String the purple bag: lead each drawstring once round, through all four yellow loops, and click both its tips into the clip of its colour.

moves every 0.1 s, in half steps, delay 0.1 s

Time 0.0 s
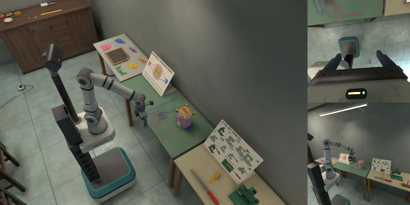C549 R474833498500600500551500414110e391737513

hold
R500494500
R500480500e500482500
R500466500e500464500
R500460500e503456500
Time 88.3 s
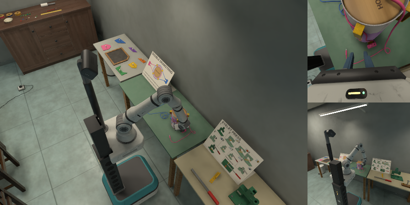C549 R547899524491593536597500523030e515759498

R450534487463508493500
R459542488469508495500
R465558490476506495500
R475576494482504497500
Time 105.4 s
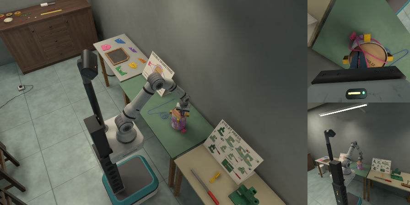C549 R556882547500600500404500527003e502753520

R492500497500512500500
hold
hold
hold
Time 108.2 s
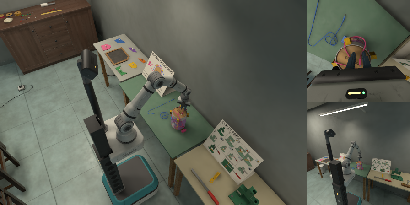C549 R560879562500600500594500465019e502756526

hold
hold
R501508491500514500495
R503514482500526500500
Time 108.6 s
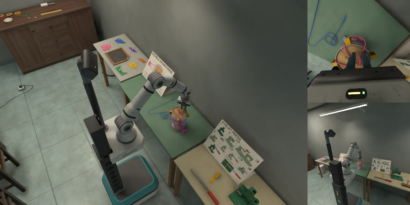C549 R560879562500600500593500464019e502756526

R503518482500522500500
R501516491501510498506
R500512497
R500506500
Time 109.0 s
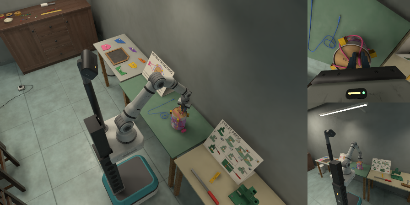C549 R561882559500600500588500453014e504757525

hold
hold
R500500500500500500485
hold
hold
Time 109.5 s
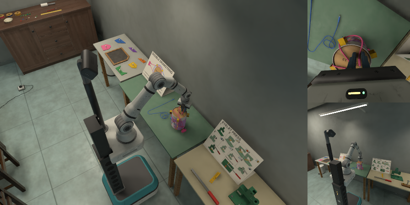C549 R561883559500600500588500453010e504758526

hold
hold
hold
hold
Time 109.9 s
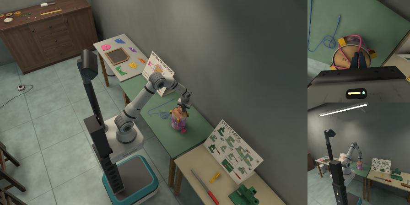C549 R561883559500600500588500453003e504758526

hold
R511484508501494506500
R524470517505488513500
R544476528509480521500
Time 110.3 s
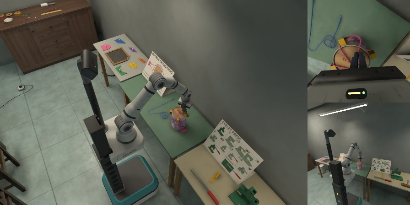C549 R562881560498600501589503455003e505758526

R552498534512474525500
R552516534513472534500
R544526528514476539500
R527538514515486545500
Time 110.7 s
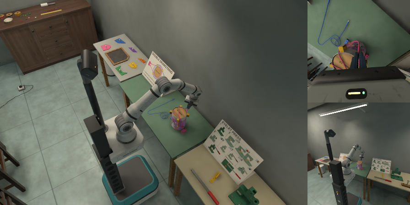C549 R572880567476597506593525472003e515769527

R512544501513494544500
R502532494509498529500
R500512497504500512500
hold
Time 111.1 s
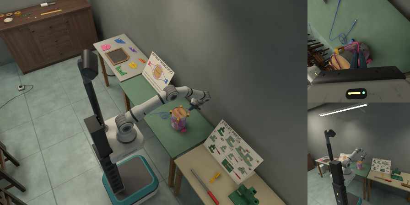C549 R575887567453587512585549479003e528790527

hold
hold
R495502487504500515500
R487502474507500532500
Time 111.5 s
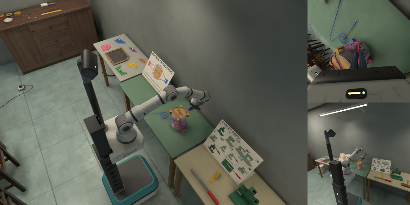C549 R574887568452587512584550479003e528791527

R488504465509500536500
R492502470508500527500
R491500474504500518500
R492502477502500511500
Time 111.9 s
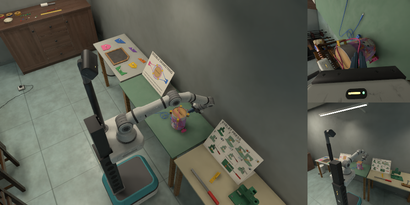C549 R572888561435574516572567482003e533800523

R495506479501500506500
R497508483500500503514
R497504490502500501506
R498500496500500500500
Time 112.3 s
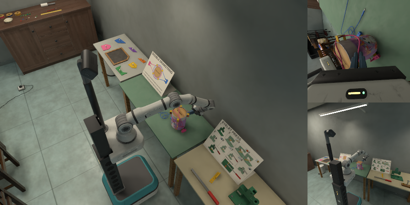C549 R572889558432571517569570483006e535802521

hold
hold
hold
R513492499499500494500
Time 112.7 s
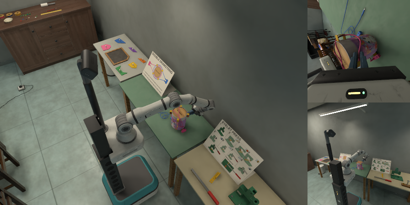C549 R571889557432571517569570483008e535802521

R525482496498500489500
R533474494498500486500
R530476489496500488500
R512486472495500489500
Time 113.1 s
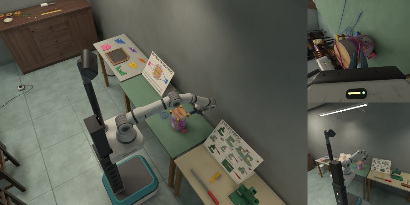C549 R576885557437576516574565482008e534800520

R496496458497500490500
R490498466
hold
R498502499
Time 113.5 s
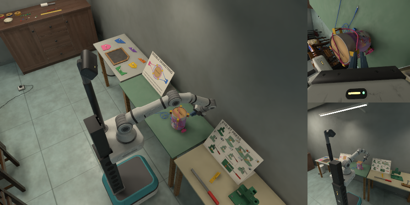C549 R576884550441579515577561481008e533794517

hold
hold
R500498500
R498498489
